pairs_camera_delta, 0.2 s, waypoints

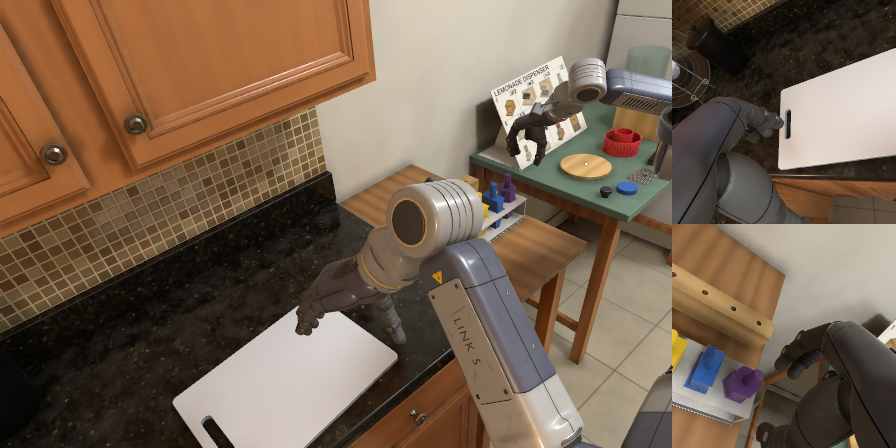R 465 -168 1097, 15 79 59, -47 -47 75, 51, tips 15 14 124, 24 79 125, 6 80 126, -10 40 65, -21 39 58. L 26 133 592, 15 79 59, 90 14 -42, 96, tips 15 12 123, 21 -106 124, 4 -106 125, -13 -107 122, -28 -104 102. Base. Camera 795, -15 -79 -59

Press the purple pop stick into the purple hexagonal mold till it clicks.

R: position x=+12 y=-5 z=-27 rotation rx=-0.2 ry=+0.1 rz=-0.1 thumb thumb_x=+0 thumb_y=+0 thumb_z=+0 index index_x=+0 index_y=+1 index_z=+0 middle middle_x=+0 middle_y=+0 middle_z=+0 ring ring_x=+0 ring_y=+0 ring_z=+0 little little_x=+0 little_y=+0 little_z=+2 | L: position x=+0 y=+0 z=+0 | base forward=+0 left=+0 turn_left=+0.0
